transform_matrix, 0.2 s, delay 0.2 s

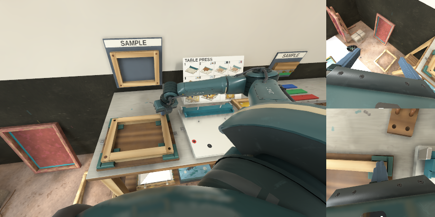R 475 -336 57, 38 -9 -92, -25 -97 -1, 0. L 328 419 321, 75 11 -65, 8 -99 -9, 110. Base. Head -37 41. Camera 94 -49 505, 60 -46 -66, -60 -80 0
right matrix: 0.891 -0.254 0.376 0.475 -0.237 -0.967 -0.092 -0.336 0.387 -0.007 -0.922 0.057; gripper: 0.000
left matrix: 0.659 0.075 0.748 0.328 -0.015 -0.993 0.113 0.419 0.752 -0.086 -0.653 0.321; gripper: 0.110
base: 0.000 0.000 0.000
head: -0.649 0.719

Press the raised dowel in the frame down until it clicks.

right matrix: 0.900 -0.255 0.353 0.470 -0.239 -0.967 -0.091 -0.337 0.365 -0.003 -0.931 0.034
left matrix: 0.661 0.074 0.747 0.330 -0.017 -0.993 0.114 0.418 0.750 -0.088 -0.655 0.320
